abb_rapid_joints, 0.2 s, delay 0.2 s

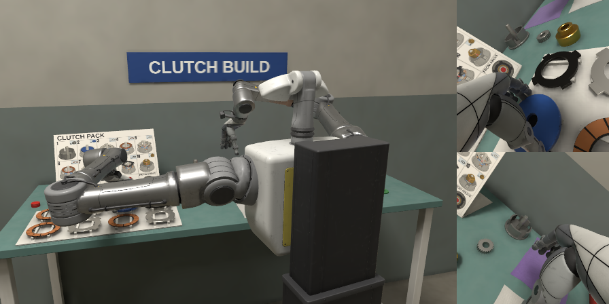R joints 101 42 -65 102 -108 94 -100, 562 15 213, 0 0 -100, 100 0 0, 104, tips 9 -10 133, 25 112 135, 7 113 135, -11 113 131. L joints 24 82 -19 110 97 -61 -20, 576 444 29, -1 1 -100, -69 72 1, 103, tips 10 1 135, 25 -120 131, 8 -116 134, -11 -122 127. Torso joints 646. Base. Camera -757 542 564, 90 -36 -25, -37 -93 0
T_ROB_R: MoveAbsJ [100.8,41.5,-64.6,102.4,-107.7,94.3,-99.5], vmax, fine, tool0;
T_ROB_R: g_MoveTo 103.7;
T_ROB_R: Set_thumb [8.8,-9.9,133.1];
T_ROB_R: Set_index [24.9,112.2,134.9];
T_ROB_R: Set_middle [6.5,112.7,135.4];
T_ROB_R: Set_ring [-11.4,113.1,131.4];
T_ROB_L: MoveAbsJ [24.1,82.3,-19.3,109.7,97.2,-60.5,-19.5], vmax, fine, tool0;
T_ROB_L: g_MoveTo 103.1;
T_ROB_L: Set_thumb [9.9,1.4,135.3];
T_ROB_L: Set_index [25.0,-120.1,130.6];
T_ROB_L: Set_middle [8.4,-115.6,133.6];
T_ROB_L: Set_ring [-11.3,-121.7,126.9];
Set_torso [645.8];
Set_base [0.0,0.0,0.0];

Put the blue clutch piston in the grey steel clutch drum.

T_ROB_R: MoveAbsJ [100.9,41.6,-64.6,102.5,-107.7,94.3,-99.5], vmax, fine, tool0;
T_ROB_L: MoveAbsJ [24.2,82.7,-18.7,109.8,98.0,-60.7,-19.5], vmax, fine, tool0;
T_ROB_L: g_MoveTo 87.7;
T_ROB_L: Set_thumb [12.9,-19.4,138.3];
T_ROB_L: Set_index [25.0,-120.2,130.6];
T_ROB_L: Set_middle [8.1,-97.3,134.7];
T_ROB_L: Set_ring [-11.3,-121.8,126.1];
